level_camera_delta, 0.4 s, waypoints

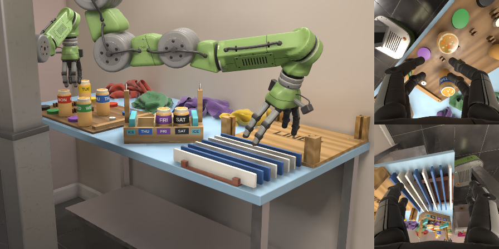R 224 375 1247, -21 94 28, -80 0 -61, 126, tips 18 -74 147, 18 74 147, -18 74 147, -18 -74 147. L -466 374 1955, 1 100 -1, 1 1 100, 47, tips 18 31 147, 18 -32 147, -18 -31 147, -18 32 146. Base. Camera 532, 0 27 96, 100 0 0

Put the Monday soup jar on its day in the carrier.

R500500500500500500500i500500500m500500500r500500500 L454508525501501501501t500500500i500500500m500500500r500500500 B500500500
